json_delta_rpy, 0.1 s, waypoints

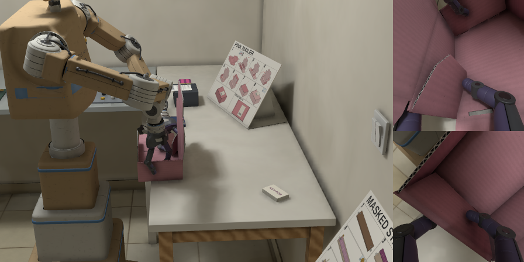R 339 -96 48, 6 7 -100, 69 72 9, 34, tips 0 -31 146, 0 20 144. L 387 91 20, 29 -82 -50, -89 -3 -46, 23, tips 0 14 143, 0 -26 147. Base. Camera 413 -1844 960, 3 91 -41, 100 -4 -1

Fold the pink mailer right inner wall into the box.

{"right": {"position": {"x": 2.1, "y": 3.9, "z": -2.0}, "rotation": {"roll": -2.1, "pitch": -4.3, "yaw": 9.8}, "grip": 0.26, "thumb": {"thumb_x": 0.0, "thumb_y": -0.6, "thumb_z": -1.1}, "index": {"index_x": 0.0, "index_y": -1.1, "index_z": -1.6}}, "left": {"position": {"x": -2.1, "y": 1.1, "z": -5.9}, "rotation": {"roll": 0.4, "pitch": 0.5, "yaw": 0.0}, "grip": 0.24, "thumb": {"thumb_x": 0.0, "thumb_y": 9.2, "thumb_z": 2.6}, "index": {"index_x": 0.0, "index_y": 1.5, "index_z": -0.2}}, "base": {"forward": 0.1, "left": 0.0, "turn_left": 0.0}}
